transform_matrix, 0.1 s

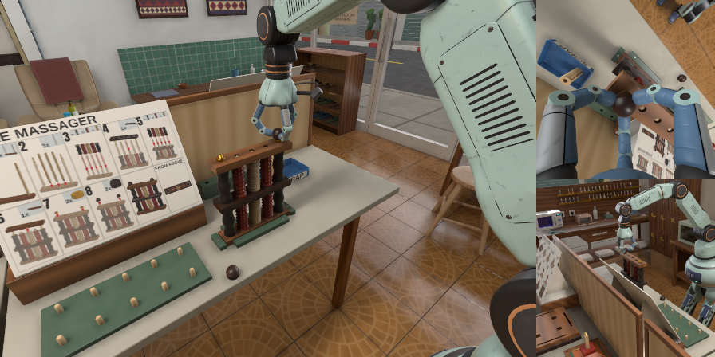R 547 -84 1080, 1 0 -100, -21 98 0, 26, tips 0 -23 131, 19 8 131, -18 8 132. Base. Camera 31 322 1360, 69 -50 -53, -59 -80 -2
matrix: -0.977 -0.212 0.010 0.547 -0.212 0.977 0.004 -0.084 -0.010 0.002 -1.000 1.080; gripper: 0.026; thumb: 0.000 -0.023 0.131; index: 0.019 0.008 0.131; middle: -0.018 0.008 0.132
base: 0.000 0.000 0.000

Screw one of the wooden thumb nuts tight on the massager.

matrix: -0.956 0.294 0.006 0.547 0.295 0.956 0.006 -0.083 -0.004 0.008 -1.000 1.078; gripper: 0.011; thumb: 0.000 -0.015 0.127; index: 0.012 0.006 0.128; middle: -0.011 0.001 0.126
